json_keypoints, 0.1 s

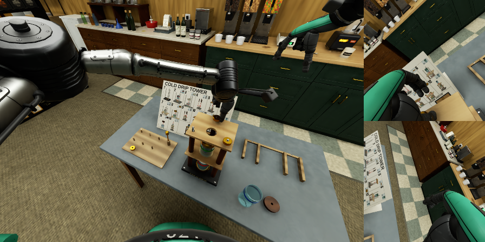R 559 -370 1209, 3 -12 -99, 95 32 -1, 95, tips 15 -9 124, 24 102 126, 6 102 126, -10 40 66, -21 39 60. L 470 -157 1045, 1 1 -100, -91 41 -1, 36, tips 18 -23 124, 24 -74 125, 7 -74 125, -10 -40 66, -22 -39 59. Base. Head 0 43. Camera 104 -2 1387, 70 0 -72, 0 -100 0
{"right": {"points": [555.2, -356.2, 1327.8, 504.0, -388.8, 1209.3, 613.5, -351.9, 1208.1], "thumb": [14.7, -8.6, 124.1], "index": [24.1, 101.8, 125.6], "middle": [6.4, 102.1, 125.6], "ring": [-9.6, 39.9, 65.7], "little": [-21.1, 39.3, 59.9]}, "left": {"points": [468.8, -158.2, 1165.4, 444.3, -145.5, 1045.3, 495.7, -168.6, 1045.6], "thumb": [17.6, -22.8, 124.5], "index": [23.5, -74.2, 125.2], "middle": [6.6, -74.2, 125.5], "ring": [-9.7, -40.4, 66.1], "little": [-21.6, -38.8, 59.4]}, "base": [0.0, 0.0, 0.000], "head": [0.002, 0.752]}

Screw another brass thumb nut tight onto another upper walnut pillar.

{"right": {"points": [554.7, -354.5, 1328.5, 503.5, -387.3, 1210.0, 613.0, -350.4, 1208.8], "thumb": [14.8, -8.4, 124.4], "index": [24.2, 101.5, 125.0], "middle": [6.5, 102.2, 125.6], "ring": [-9.7, 40.7, 64.9], "little": [-20.9, 39.3, 60.0]}, "left": {"points": [466.1, -140.9, 1165.2, 438.8, -127.1, 1045.2, 494.7, -152.3, 1045.2], "thumb": [14.0, -17.7, 124.5], "index": [23.5, -74.4, 125.2], "ring": [-9.7, -40.5, 66.2], "little": [-21.4, -38.8, 59.4]}, "base": [-0.1, 0.2, 0.000], "head": [-0.001, 0.750]}
